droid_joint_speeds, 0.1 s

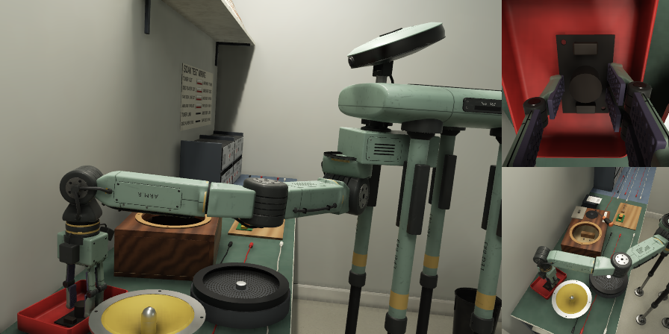R joints -49 94 88 52 88 94 113, 847 266 35, 0 -1 -100, -90 44 0, 45. Torso joints 613. Base. Camera 618 1108 462, -11 -98 -15, -99 10 7

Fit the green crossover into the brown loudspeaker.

[0.02, 0.18, -0.08, -0.06, -0.08, 0.17, 0.02, 0.62, 0.001, 0.000, 0.000, 0.00]
